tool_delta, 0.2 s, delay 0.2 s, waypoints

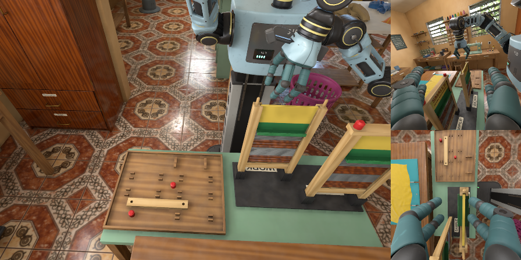R 208 341 466, -25 97 -7, 3 8 100, 47, tips 18 -32 131, 19 30 130, -19 31 131, -19 -31 130. L 598 261 549, -95 7 -31, -29 22 93, 112, tips 19 66 131, 19 -66 131, -19 -66 131, -19 66 131. Base. Camera 1556, 1 73 69, 100 -1 0

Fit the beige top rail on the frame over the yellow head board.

R603465545523485501501t500501501i500500501m500501501r500500501 L500500501500500500500 B500500500
